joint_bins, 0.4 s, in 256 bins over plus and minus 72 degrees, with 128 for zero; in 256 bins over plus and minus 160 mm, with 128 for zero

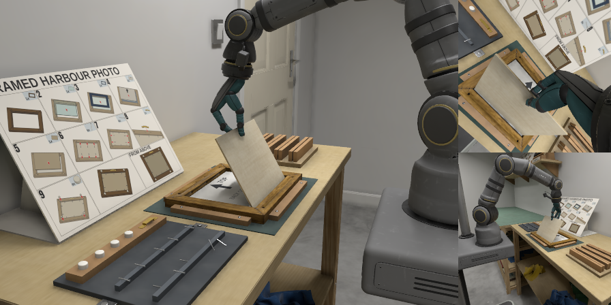R joints 37 20 34 96 -8 59 -6, 467 -39 137, -47 0 -88, 88 9 -47, 0, tips 12 34 104, 18 44 105, 2 43 105. Torso joints 539. Base. Camera 114 805 352, 39 -88 -27, -91 -40 0

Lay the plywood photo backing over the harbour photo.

109 160 120 91 115 156 140 1 128 128 128 128 128 128 128 128 128 128 128 128 128
